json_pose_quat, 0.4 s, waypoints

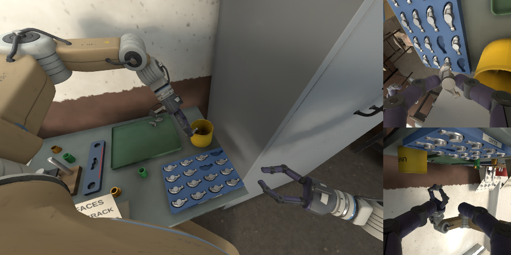R 340 -93 948, 8 98 -17, -100 8 0, 27, tips 0 -22 146, 0 22 147. L 395 178 966, -11 -61 -78, 78 43 -45, 16, tips 0 17 145, 0 -16 146. Base. Head 25 47. Camera 96 33 1345, 62 29 -73, 42 -91 0
{"right": {"position": [0.340, -0.093, 0.948], "rotation": [0.473, -0.520, 0.562, 0.436], "gripper": 0.027, "thumb": [0.000, -0.022, 0.146], "index": [0.000, 0.022, 0.147]}, "left": {"position": [0.395, 0.178, 0.966], "rotation": [0.093, 0.428, 0.842, -0.315], "gripper": 0.016, "thumb": [0.000, 0.017, 0.145], "index": [0.000, -0.016, 0.146]}, "base": [0.000, 0.000, 0.000], "head": [0.431, 0.820]}

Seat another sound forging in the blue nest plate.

{"right": {"position": [0.340, -0.093, 0.947], "thumb": [0.000, -0.021, 0.146]}, "left": {"position": [0.396, 0.152, 0.981], "rotation": [0.120, 0.429, 0.809, -0.382], "gripper": 0.001, "thumb": [0.000, 0.007, 0.142], "index": [0.000, -0.002, 0.141]}, "head": [0.428, 0.819]}
